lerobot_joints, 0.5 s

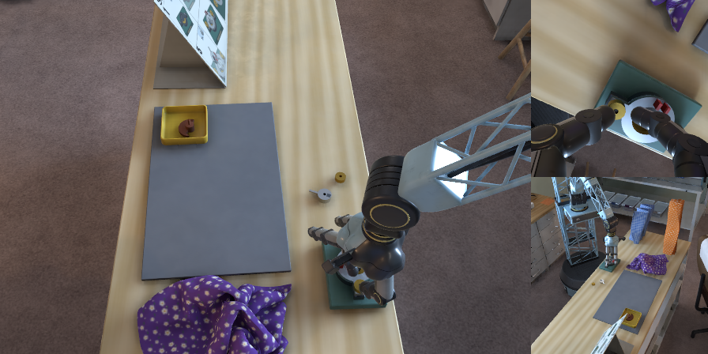R joints 11 33 18 112 -16 37 45, 667 35 75, 1 0 -100, 88 -47 1, 18, tips 0 -17 172, 30 123 159, 0 24 178, -30 120 160. Torso joints 481. Camera 583 498 952, 33 -51 -80, -83 -56 2
{"j1.pos": 10.8, "j2.pos": 33.3, "j3.pos": 17.7, "j4.pos": 112.1, "j5.pos": -16.3, "j6.pos": 36.6, "j7.pos": 45.2, "grip.pos": 12, "thumb_x.pos": 0.0, "thumb_y.pos": -17.3, "thumb_z.pos": 171.8, "index_x.pos": 30.3, "index_y.pos": 122.7, "index_z.pos": 158.9, "middle_x.pos": 0.0, "middle_y.pos": 24.0, "middle_z.pos": 177.9, "ring_x.pos": -30.3, "ring_y.pos": 120.5, "ring_z.pos": 160.2, "t1.pos": 480.5}

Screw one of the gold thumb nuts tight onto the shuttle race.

{"j1.pos": 10.7, "j2.pos": 33.7, "j3.pos": 17.7, "j4.pos": 112.4, "j5.pos": -16.6, "j6.pos": 36.3, "j7.pos": 44.8, "grip.pos": 23, "thumb_x.pos": 0.0, "thumb_y.pos": -30.1, "thumb_z.pos": 176.6, "index_x.pos": 30.3, "index_y.pos": 124.3, "index_z.pos": 157.4, "middle_x.pos": 0.0, "middle_y.pos": 26.9, "middle_z.pos": 178.3, "ring_x.pos": -30.3, "ring_y.pos": 124.7, "ring_z.pos": 156.8, "t1.pos": 480.5}
